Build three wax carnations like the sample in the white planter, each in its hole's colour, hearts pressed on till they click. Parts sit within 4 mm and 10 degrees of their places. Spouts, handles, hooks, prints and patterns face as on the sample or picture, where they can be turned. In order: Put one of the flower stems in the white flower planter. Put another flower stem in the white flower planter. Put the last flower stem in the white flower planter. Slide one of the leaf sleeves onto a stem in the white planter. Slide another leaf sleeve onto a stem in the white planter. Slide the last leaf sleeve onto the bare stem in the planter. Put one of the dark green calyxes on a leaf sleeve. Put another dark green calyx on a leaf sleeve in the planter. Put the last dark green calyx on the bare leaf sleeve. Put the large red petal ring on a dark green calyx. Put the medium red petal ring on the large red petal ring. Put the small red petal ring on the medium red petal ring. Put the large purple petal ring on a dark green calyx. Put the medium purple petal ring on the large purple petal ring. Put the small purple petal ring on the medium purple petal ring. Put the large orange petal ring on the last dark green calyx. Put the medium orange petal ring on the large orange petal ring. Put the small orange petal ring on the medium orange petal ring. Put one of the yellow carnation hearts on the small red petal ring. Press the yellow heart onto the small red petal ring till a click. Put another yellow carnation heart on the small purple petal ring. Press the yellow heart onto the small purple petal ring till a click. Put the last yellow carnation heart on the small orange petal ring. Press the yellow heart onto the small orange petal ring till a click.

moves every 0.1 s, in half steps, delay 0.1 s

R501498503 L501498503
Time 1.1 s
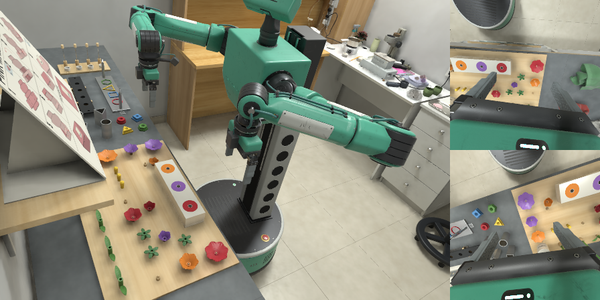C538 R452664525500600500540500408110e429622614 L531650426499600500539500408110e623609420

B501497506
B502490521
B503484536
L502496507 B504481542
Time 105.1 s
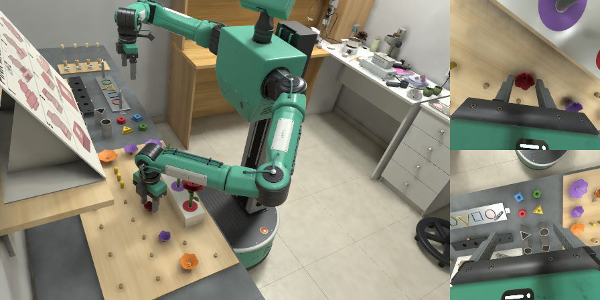C538 R424664571500600500550500413110e425628662 L468720443500600500579500439044e557655419

hold
hold
L502496501
L502482501
L502464501500498500500
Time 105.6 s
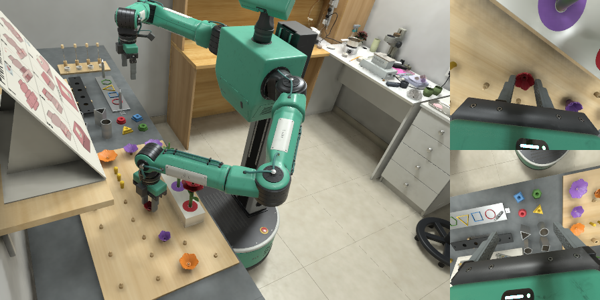C538 R424664571500600500550500413110e425628662 L468720443500600500579500439038e557655419

L502434501500494500500
L502408501500492500500
L511392500500490500500e505452491
L524384498500488500500
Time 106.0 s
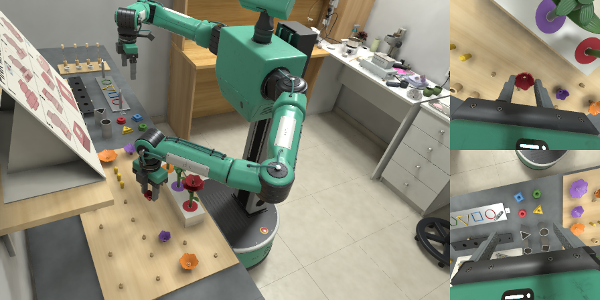C538 R424664571500600500550500413110e425628662 L468703443500600500582500443038e558650418

L542386496500488500500
L560398492500486500500
L581414488500486500500
L596428487501488498500
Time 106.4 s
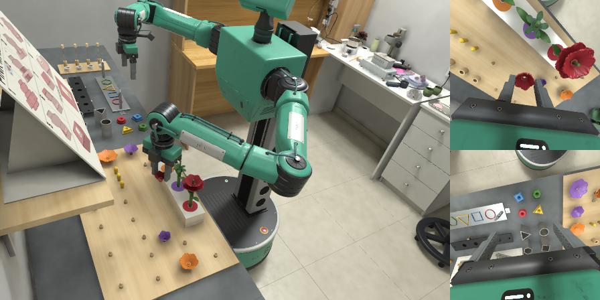C538 R423664571500600500550500413110e425628662 L479679441500600500588500452038e565640415

L598450486501488498500
L591476488500492500500
L562504492500496500500
L529520497501498498500
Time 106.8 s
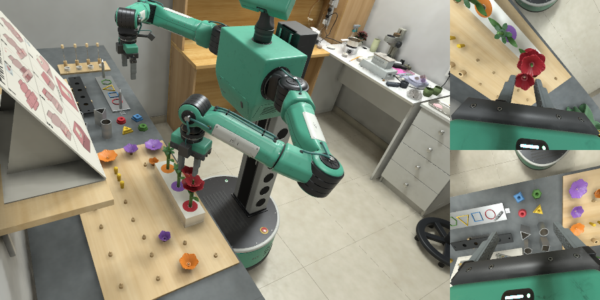C538 R424664571500600500550500413110e425628662 L497671439499600500591500458038e585636414

L506516500
L502506501
L502500501
hold
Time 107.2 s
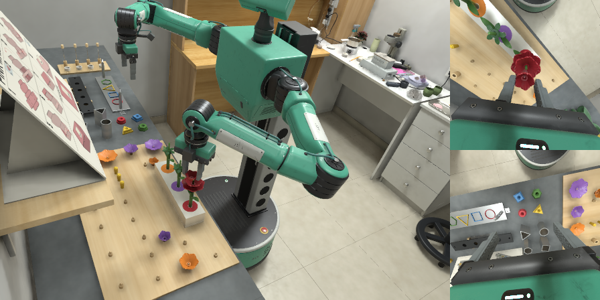C538 R423664570500600500550500413110e425628662 L500674438500600500591500459038e589637414

L503498503
L507500511498500499500
L510504519
L509506516498500499500e503496499
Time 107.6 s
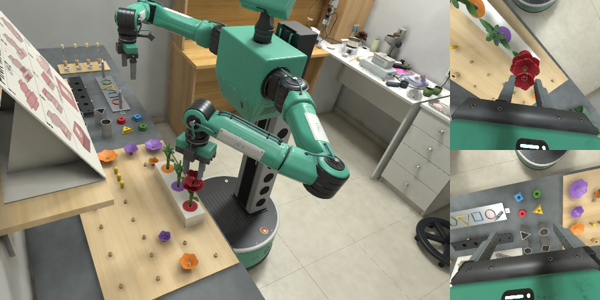C538 R424664570500600500550500413110e425628662 L501674440501600499591499459038e589637414

L506508508
L502510505
L501514503
L502516501
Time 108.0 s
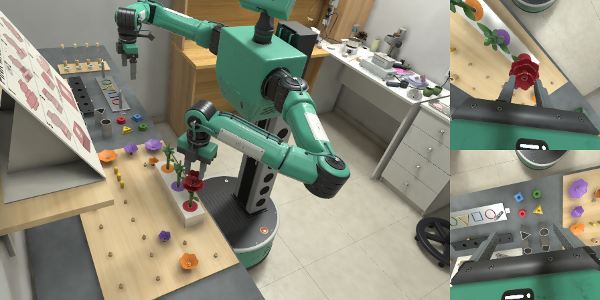C538 R424664571500600500550500413110e425628662 L502677441501600499591499459038e589637414

L504516501
L503512503
L501508503
hold
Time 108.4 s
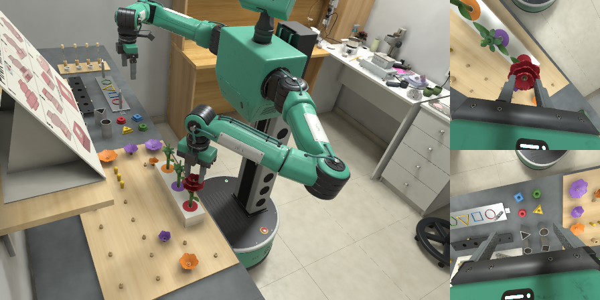C538 R424664570500600500550500413110e425628662 L502680441501600499591499459038e590638415

hold
hold
L502498501499500502540
L502498501499500502540
L502498501500500500540
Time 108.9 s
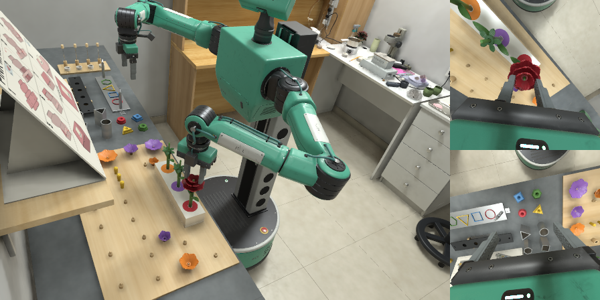C538 R424664571500600500550500413110e425628662 L502680441500600499591499459050e590638415

hold
hold
hold
L501490503
L501476504
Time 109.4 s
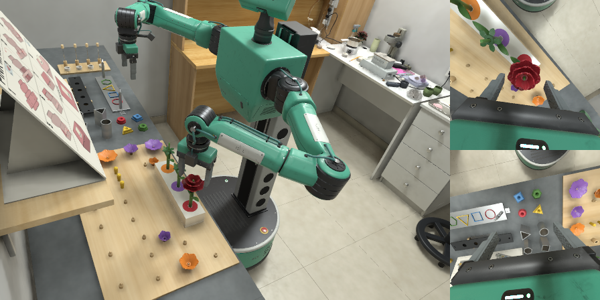C538 R424664571500600500550500413110e425628662 L502680441500600499591499459079e590638415

L495454513500504500500
L485430531500508500500
L471436558500512500500
L454470588500514500500e409488500
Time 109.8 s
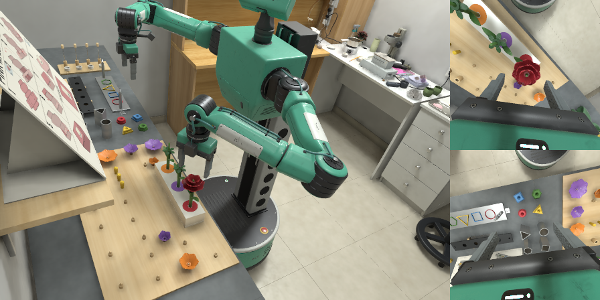C538 R424664570500600500550500413110e425628662 L501673443500600499590499457079e586636414

L446502604500516500500e394494505
L445522608500518500500
L447530607500520500500
L447532607502520501500
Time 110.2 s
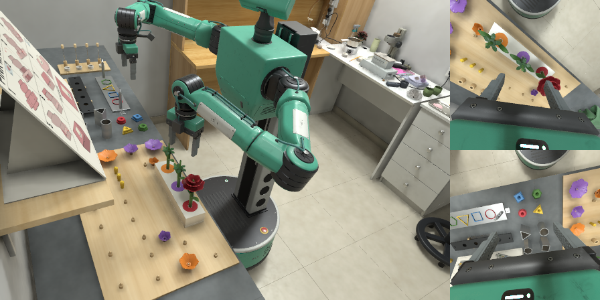C538 R423664571500600500550500413110e425628662 L489669465500600498584499445079e564635415

L446532606502520501500
L446532606502522501500
L446532606502522501500e393512551
L447530607502522501500
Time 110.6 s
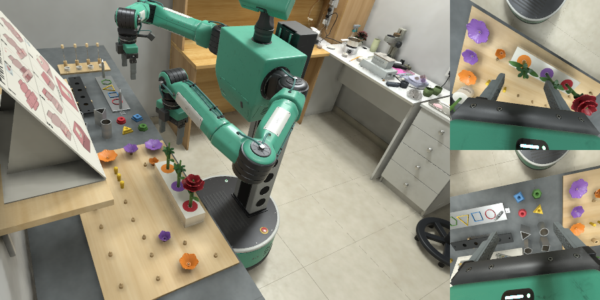C538 R423664571500600500550500413110e425628662 L476677489501600499574499432079e539639423

L447532602501520503500
L448542600501520503500
L453558591502518501500
L462578578502516501500
